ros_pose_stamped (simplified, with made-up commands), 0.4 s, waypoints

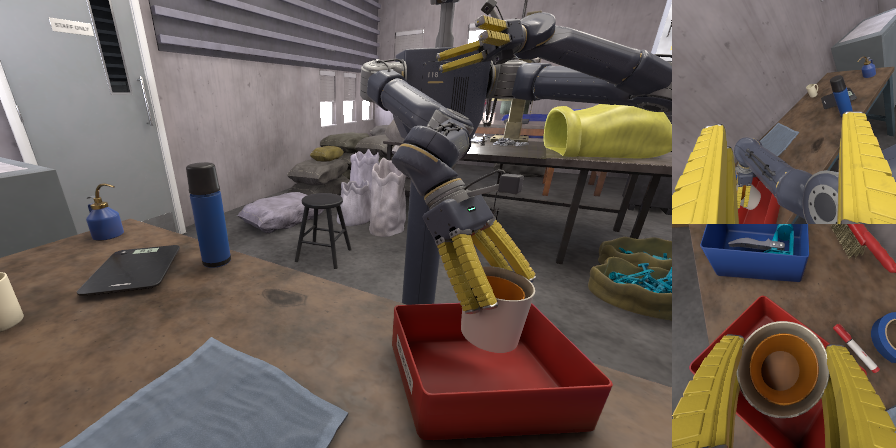R 888 -177 174, 56 38 -74, 56 -83 0, 84. L 457 -120 543, 33 -93 -14, -89 -27 -36, 110. Camera 1272 -428 444, -93 3 -37, 4 100 -2
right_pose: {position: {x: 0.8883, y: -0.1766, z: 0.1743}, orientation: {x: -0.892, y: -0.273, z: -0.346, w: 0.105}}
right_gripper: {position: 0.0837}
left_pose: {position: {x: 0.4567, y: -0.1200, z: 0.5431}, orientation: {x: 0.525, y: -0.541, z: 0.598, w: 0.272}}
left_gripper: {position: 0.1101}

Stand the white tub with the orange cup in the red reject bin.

right_pose: {position: {x: 0.8882, y: -0.1768, z: 0.1162}, orientation: {x: -0.891, y: -0.272, z: -0.348, w: 0.106}}
right_gripper: {position: 0.0801}
left_pose: {position: {x: 0.4568, y: -0.1202, z: 0.5430}, orientation: {x: 0.525, y: -0.541, z: 0.598, w: 0.272}}
left_gripper: {position: 0.1102}
